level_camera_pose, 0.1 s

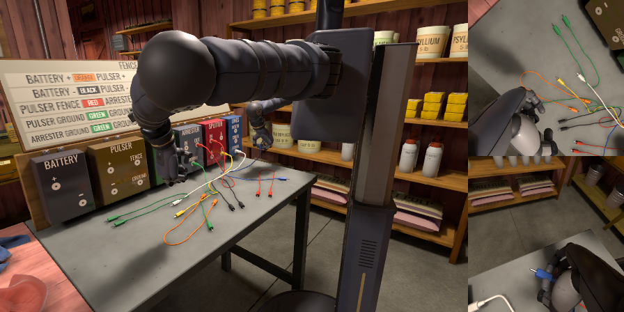R 118 374 1235, -33 88 34, 94 33 5, 1, tips 17 35 105, 19 57 108, 7 45 63, -10 43 56, -22 42 51. L -144 278 723, 54 48 69, 41 -87 29, 17, tips 17 -25 107, 17 -69 108, 7 -44 75, -10 -41 66, -21 -39 59. Base. Camera 471, -1 31 95, 100 2 0
R529594559467588534594533505001t500500500i500500500m500500500r500500500l500500500 L464569431554548569541413529017t500500500i500500500m500500500r500500500l500500500 B500500500

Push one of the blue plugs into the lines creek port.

R526593563456586526589538525000t503520489i505481486 Ll500500499
